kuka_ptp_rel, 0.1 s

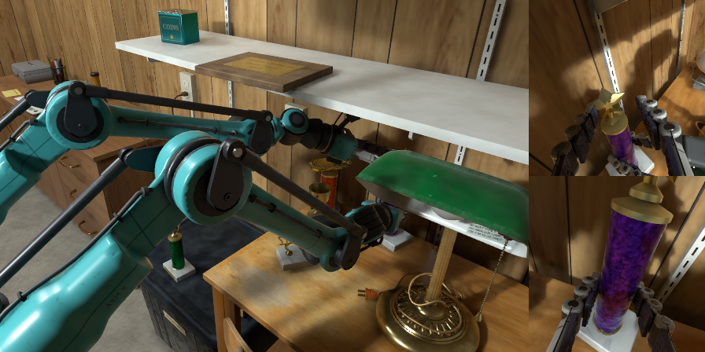R joints 10 57 133 42 29 -46, 893 -253 95, 91 16 -37, 18 -98 0, 42. L joints -21 55 107 47 30 -51, 864 -240 240, 68 -65 -34, -69 -72 0, 54. Torso joints 14. Camera 63 -593 658, 63 60 -49, 69 -72 0

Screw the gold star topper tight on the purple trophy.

R: GRIP(27.6)
L: PTP_REL {A1 -0.29, A2 1.50, A3 -1.46, A4 -0.36, A5 -0.21, A6 0.40}
